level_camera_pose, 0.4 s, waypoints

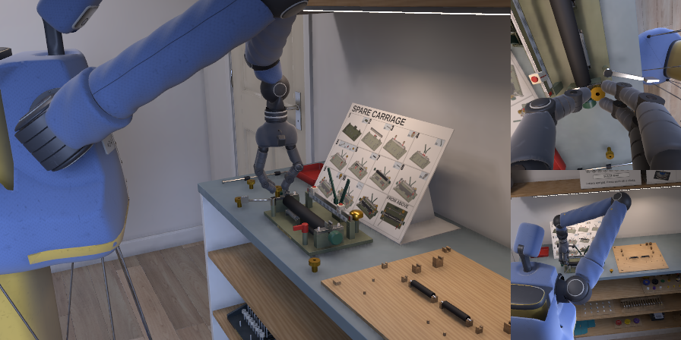R 38 502 1461, 0 100 1, -100 0 -8, 14, tips 0 -19 176, 15 18 178, -15 16 178. Base. Camera 597, -1 30 95, 100 5 0
R510626615500600501400500492014t500500500i500500500m500500500 B500500500

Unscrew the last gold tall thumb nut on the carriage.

R509626616500600501436501423000t500505498i500496499m500496499 B500501500
